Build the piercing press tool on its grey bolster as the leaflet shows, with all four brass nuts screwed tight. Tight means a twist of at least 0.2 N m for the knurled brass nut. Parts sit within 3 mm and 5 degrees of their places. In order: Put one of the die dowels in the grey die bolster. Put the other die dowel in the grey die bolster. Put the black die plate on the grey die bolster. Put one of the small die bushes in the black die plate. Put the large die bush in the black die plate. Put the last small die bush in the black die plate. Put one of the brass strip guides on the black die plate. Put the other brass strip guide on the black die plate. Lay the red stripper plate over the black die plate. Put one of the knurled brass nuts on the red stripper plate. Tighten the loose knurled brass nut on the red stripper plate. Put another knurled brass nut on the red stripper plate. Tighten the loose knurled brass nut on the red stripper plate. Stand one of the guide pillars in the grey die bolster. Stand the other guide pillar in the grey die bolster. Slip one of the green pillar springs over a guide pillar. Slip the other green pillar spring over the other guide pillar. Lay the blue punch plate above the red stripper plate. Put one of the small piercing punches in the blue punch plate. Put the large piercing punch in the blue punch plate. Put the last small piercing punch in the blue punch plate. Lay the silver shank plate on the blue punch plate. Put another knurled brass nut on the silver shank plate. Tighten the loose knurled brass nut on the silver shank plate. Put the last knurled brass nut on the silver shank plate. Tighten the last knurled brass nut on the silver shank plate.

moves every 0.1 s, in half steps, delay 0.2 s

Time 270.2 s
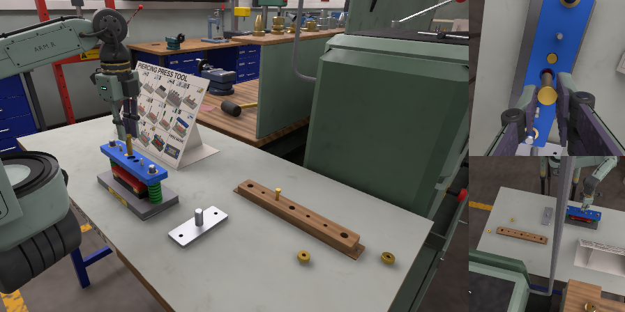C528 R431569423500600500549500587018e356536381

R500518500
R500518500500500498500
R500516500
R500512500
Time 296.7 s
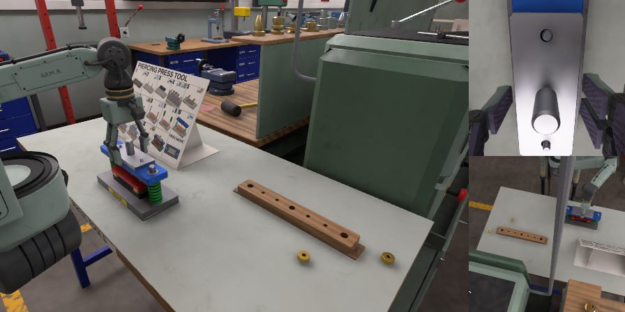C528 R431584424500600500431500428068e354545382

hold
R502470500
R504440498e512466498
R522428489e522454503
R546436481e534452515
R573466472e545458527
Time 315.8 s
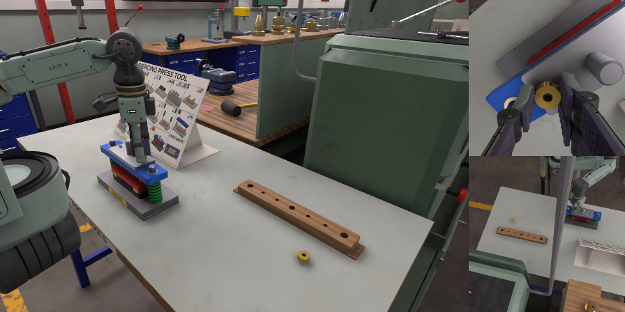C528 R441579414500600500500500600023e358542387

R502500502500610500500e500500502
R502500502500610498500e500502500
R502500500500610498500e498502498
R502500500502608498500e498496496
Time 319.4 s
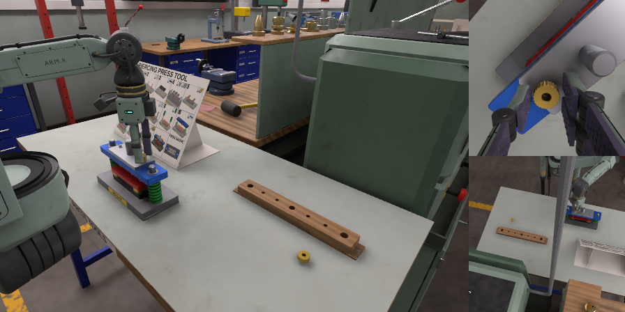C528 R441579414500600501474500597031e358536383

R500500500498392500500e502496500
R500500500500392500500e500496498
R500500500500394500500e500498498
R500500500500390500500e500504502
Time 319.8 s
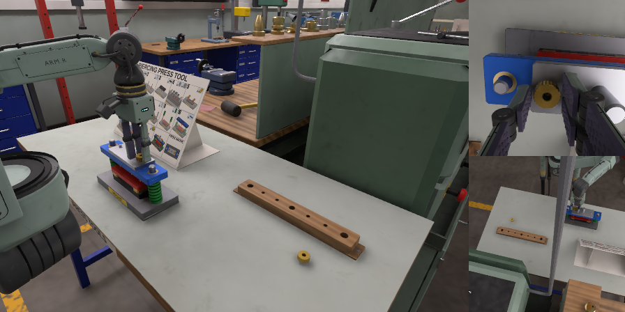C528 R441579414500600500412500547031e358535382

R500500500500392500500e500506504
R500500500500392500500e500502502
R500500500500392500500e500500500
R500500500500392500500e500506504
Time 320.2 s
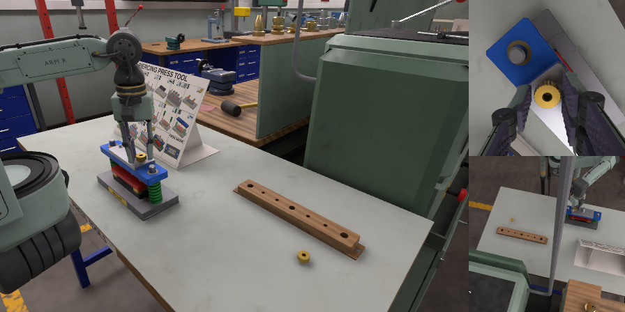C528 R441579414500600500406500467031e358535382

R500500500500390500500e500496498
R500500500500390500500e500492494
R500500500500398500500e500492494
R500500500500436498500
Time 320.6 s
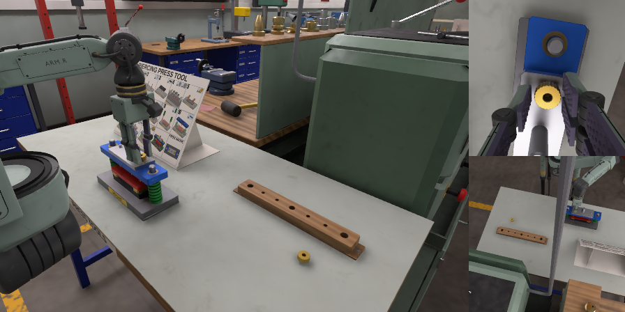C528 R441579414500600500460500408031e358535382

hold
R500500500500498500500
hold
R500500500500500500469
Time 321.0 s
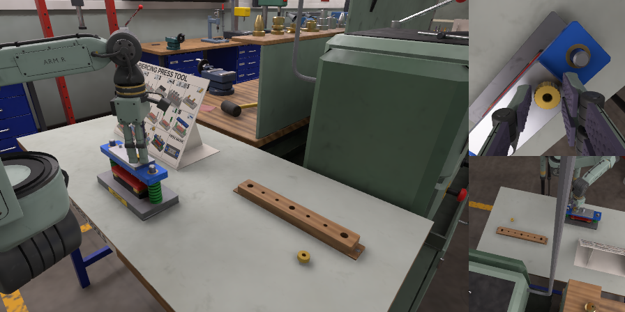C528 R441579414501600500498500400031e358534381

hold
hold
hold
hold
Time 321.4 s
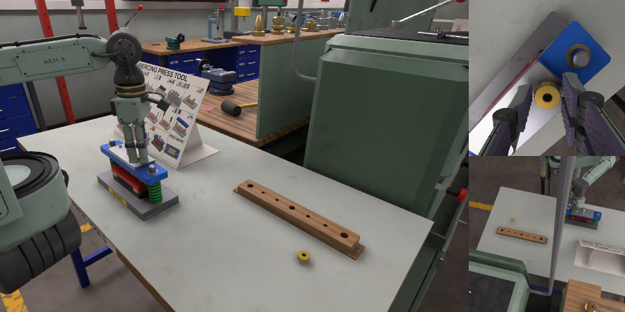C528 R441579414500600500498500400025e358534381

hold
R500500500500508500500
R500500500500546500500
R500500500500588500500
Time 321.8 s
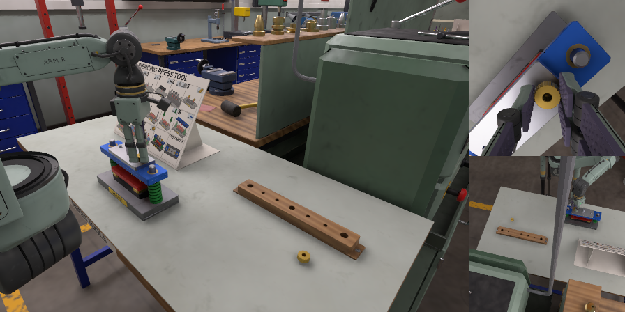C528 R441579414500600500497500400024e358534381

R500500500500604500500e503538526
R500500500500606500500e502512510
R500500500500606500500e500502502
R500500500500608500500e500500500
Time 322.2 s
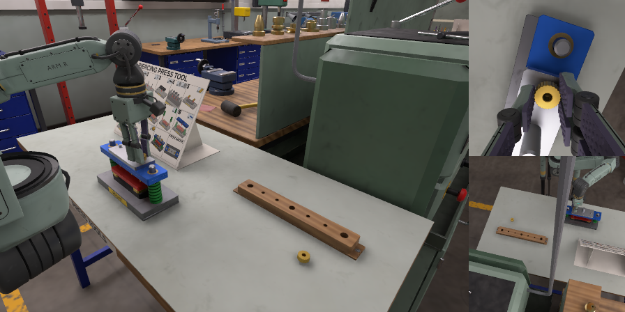C528 R441579414500600500438500422023e358542386

R500500500500608500500e500504502
R500500500502610500500e500500500
R500500500502608500500e502492496
R500500500500610500500e500504502
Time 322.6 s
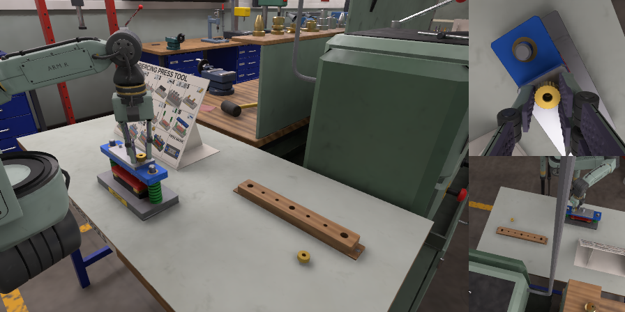C528 R441579414500600500400500492023e358542387

R500500502500608500500e502506504
R500500502500610500500e500494498
R500500502502610500500e500490494
R500500502502608500500e500504502
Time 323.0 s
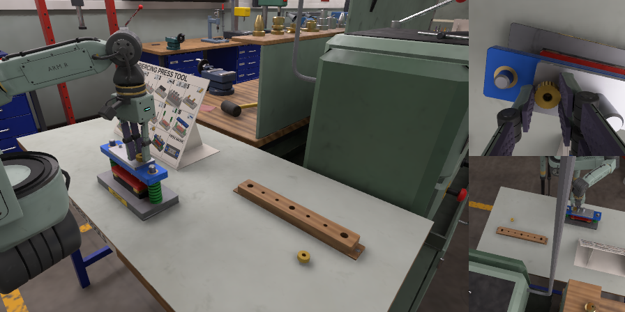C528 R441579414500600500427500568023e358542387

R500500502500608500500e500504502
R500500502500608500500e500496498
R500500502502610500500e500498498
R500500502502610500500e500500500
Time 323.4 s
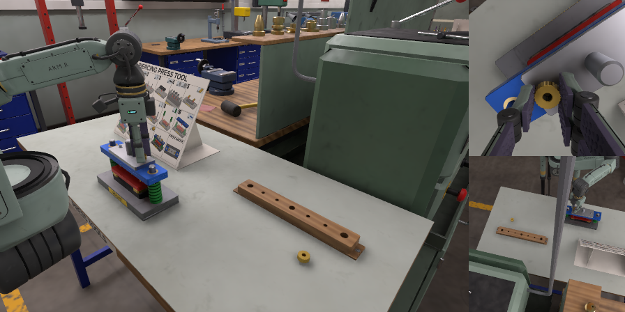C528 R441579414500600499500501600023e358542386

R500500502502610500500e500500500
R500500502500610500500e500502502
R502500502500610498500e500502500
R502500502500608498500e498494494
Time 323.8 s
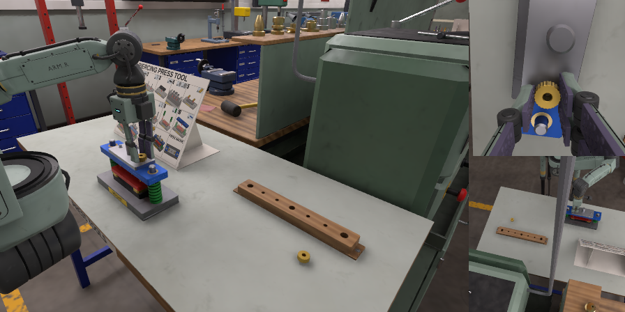C528 R441579414500600500574500567023e358542387

R502500500502608498500e498504500
R502500500502610498500e500508504
R502500500500610500500e500498500
R502500500500608500500e502510508
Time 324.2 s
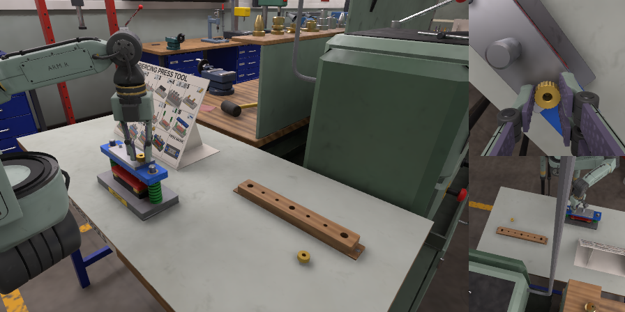C528 R441579414500600500600500491023e358543387

R502500500500610500500e502518512
R502500500500604500500e502516510
R502500500500562500500
R502500500500522500500
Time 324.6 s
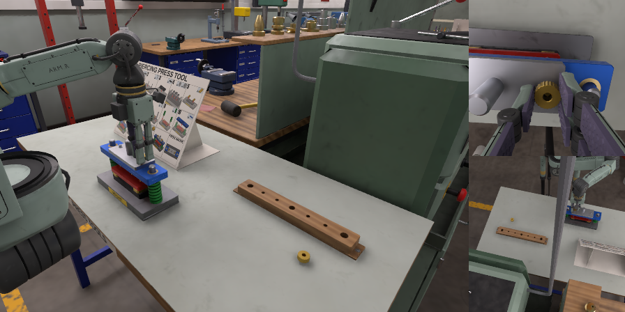C528 R441579414500600500561500421023e359545388

hold
hold
R502500500500500498510
R502500500500500500507
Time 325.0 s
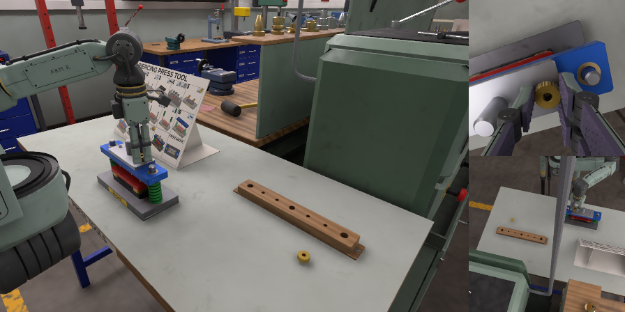C528 R441579414500600500546500411023e359546389

R502500500500498500500
hold
R498500500500492500500
R498500500500454500500e496472482
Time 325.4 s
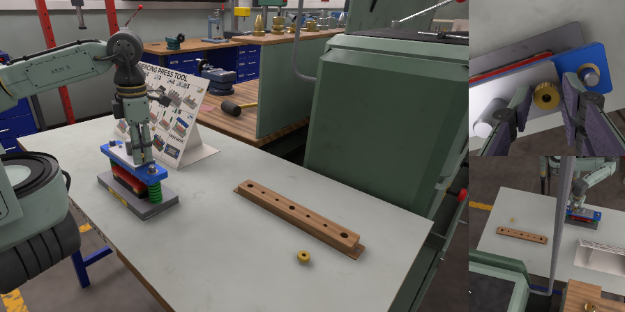C528 R441579414500600500546500411031e359546389

R500500500500414500500e493448466
R500500498500394500500e497438460
R500500500500390500500e499460474
R500498500500392498500e500484488
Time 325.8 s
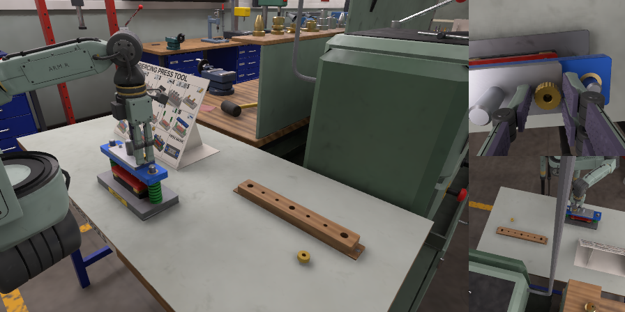C528 R441580414500600500580500439031e358537383

R500500500500390498500e500496496
R500500500500392500500e500506504
R500500500500390500500e500508506
R500500500500390500500e500502502
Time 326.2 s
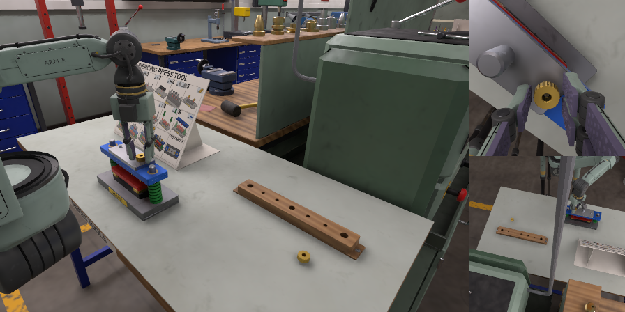C528 R441579414500600500599500517031e358535382

R500500500500390500500e500500500
R500500500500394500500e500506504
R500500500500392500500e502496498
R500500500500392500500e502492496
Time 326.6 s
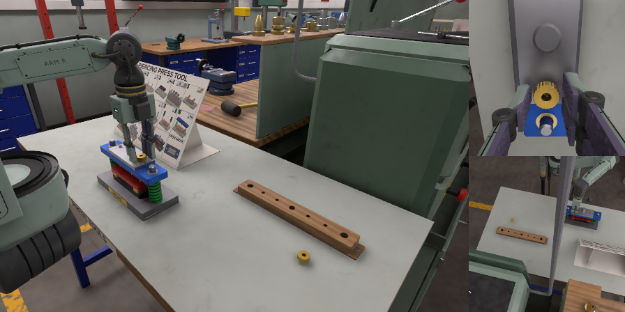C528 R441579414500600500554500584031e358536383

R500500500500392500500e502500502
R500500500500392500500e500506504
R500500500498390500500e500502502
R500500500500392498500e500500500
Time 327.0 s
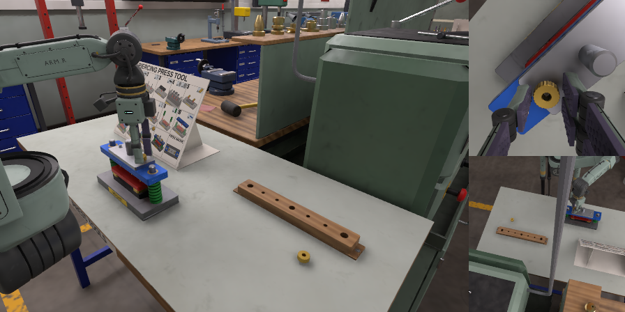C528 R441579414500600501475499597031e358535382

R500500500500392500500e498504502
R500500500500392500500e500496498
R500500500500390500500e502494496
R500500500500392500500e500502500
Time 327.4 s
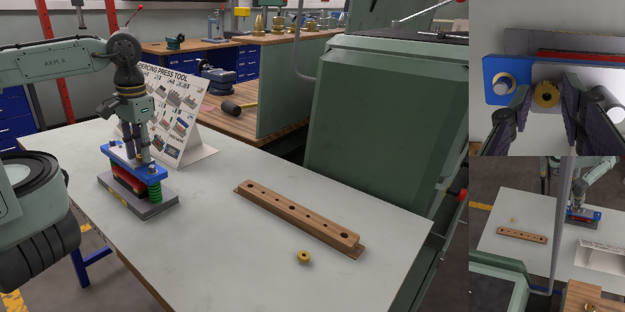C528 R441579414500600500412500547031e358535382

R500500500500392498500e500508504
R500500500500390500500e500502502
R500500500500392500500e500498500
R500500500500394500500e500504504
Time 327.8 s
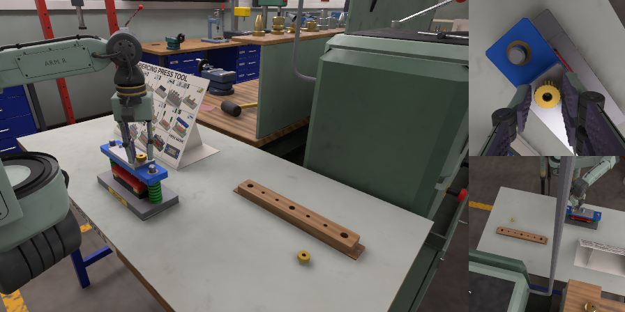C528 R441579414500600500406500466031e358535382

R500500500500390500500e500496498
R500500500500390500500e498494494
R500500500500398500500e500492494
R500500500500436498500
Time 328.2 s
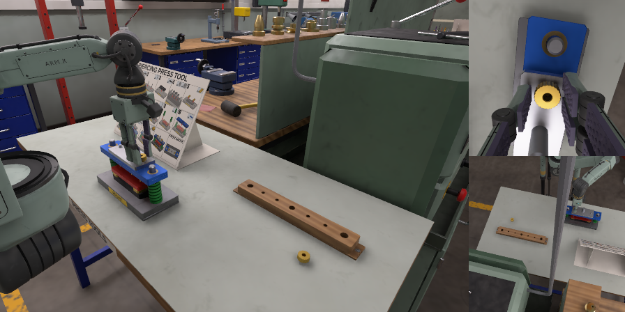C528 R441579414500600500460500408031e358535382

hold
R500500500500498500500
hold
R500500500500500500469
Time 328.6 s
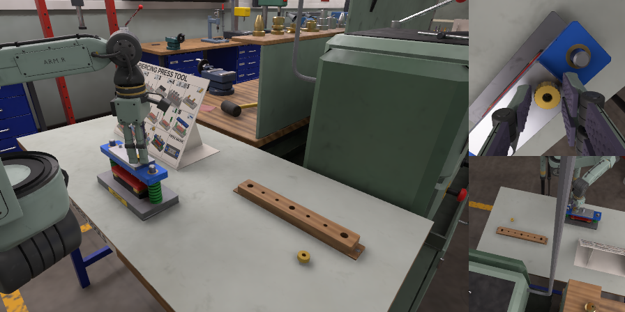C528 R441579414500600500498500400031e358534381

hold
hold
hold
hold
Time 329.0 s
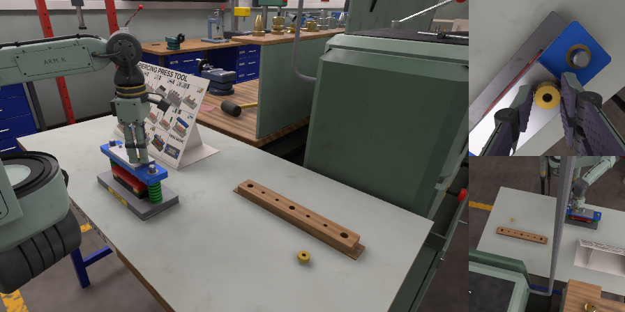C528 R441579414500600500498500400024e358534381

hold
R500500500500508500500
R500500500500546500500
R500500500500586500500
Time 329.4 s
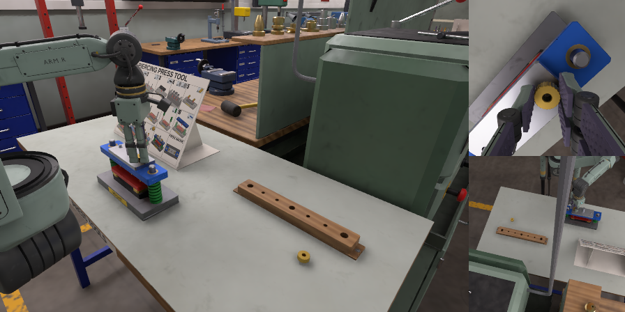C528 R441579414500600500497500400023e358534381

R500500500500606500500e503538526
R500500500500608500500e502522514
R500500500500610500500e502508506
R500500502500608500500e500496498
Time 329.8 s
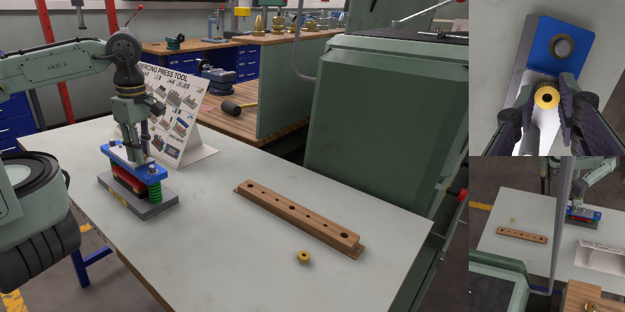C528 R441579414500600500438500422023e358542386

R500500502500608500500e500496498
R500500502502610500500e500500500
R500500502502610500500e500500500
R500500502500610500500e500502502
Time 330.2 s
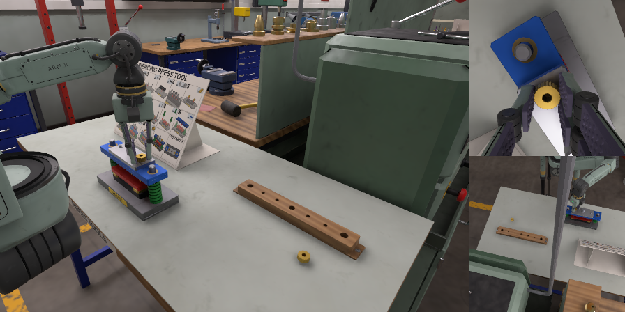C528 R441579414500600500400500492023e358542386

R500500502500610500500e500500500
R500500502502608500500e500490494
R500500502502608500500e500500500
R500500502500610500500e500506504
